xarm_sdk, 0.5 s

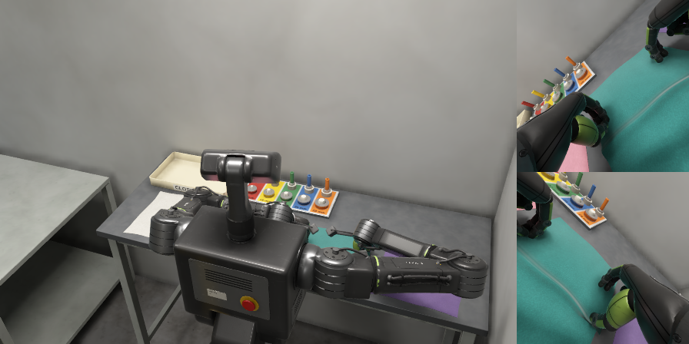R 400 -226 15, 0 0 -100, 99 14 0, 50, tips 14 13 125, 24 77 126, 6 77 125, -10 40 66, -21 39 60. L 396 -31 13, 0 -1 -100, -99 15 0, 0, tips 17 -49 119, 23 -59 124, 6 -54 122, -10 -41 63, -21 -40 57. Base. Camera -787 -394 1172, 76 32 -57, 36 -93 -5
right.set_servo_cartesian([400.3, -226.1, 15.1, 180.0, -0.2, 98.0])
right.set_gripper_position(439)
right.move_thumb(14.5, 12.7, 124.6)
right.move_index(23.6, 77.1, 125.5)
right.move_middle(6.2, 77.4, 124.9)
right.move_ring(-9.7, 40.1, 66.1)
right.move_little(-21.1, 38.9, 59.5)
left.set_servo_cartesian([396.2, -31.1, 13.1, 179.9, -0.3, -98.5])
left.set_gripper_position(0)
left.move_thumb(17.0, -49.0, 119.1)
left.move_index(22.5, -58.7, 123.5)
left.move_middle(6.1, -54.1, 122.4)
left.move_ring(-9.8, -40.5, 62.7)
left.move_little(-21.0, -39.5, 56.9)
base.move(0.0, 0.0, 0.0)

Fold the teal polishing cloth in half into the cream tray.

right.set_servo_cartesian([400.7, -226.1, 14.7, 179.7, -0.2, 98.1])
right.set_gripper_position(440)
right.move_thumb(15.5, 12.8, 124.9)
right.move_index(23.6, 76.6, 125.5)
right.move_middle(6.2, 77.6, 125.0)
right.move_ring(-9.8, 40.1, 66.3)
right.move_little(-20.9, 39.0, 59.5)
left.set_servo_cartesian([396.1, -31.2, 11.8, 179.8, -0.3, -98.6])
left.move_thumb(15.3, -45.8, 124.5)
left.move_index(23.6, -53.3, 125.3)
left.move_middle(6.1, -49.9, 125.2)
left.move_ring(-9.9, -40.3, 66.2)
left.move_little(-20.6, -39.1, 59.8)
base.move(0.1, 0.0, 0.0)
